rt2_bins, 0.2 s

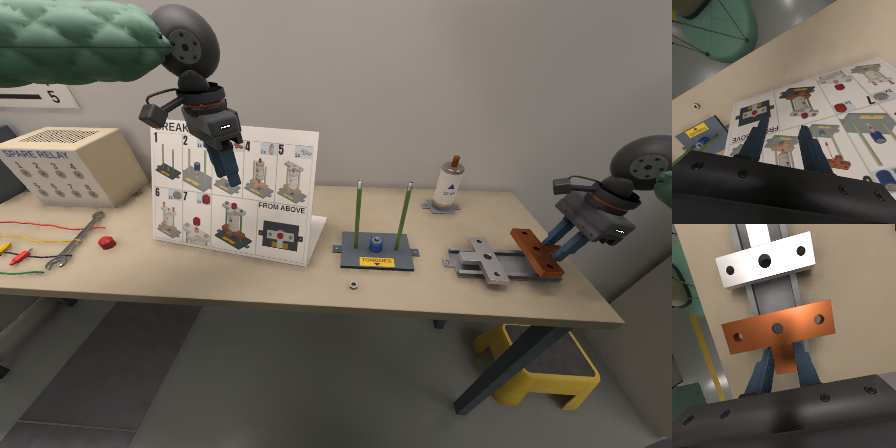R 476 -515 63, 3 19 -98, 99 -16 0, 28. L 597 162 213, 0 0 -100, 76 65 0, 42. Camera 143 -11 453, 76 -7 -64, -9 -100 0

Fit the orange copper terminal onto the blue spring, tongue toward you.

0 128 128 128 130 129 128 255 128 128 128 128 128 128 157
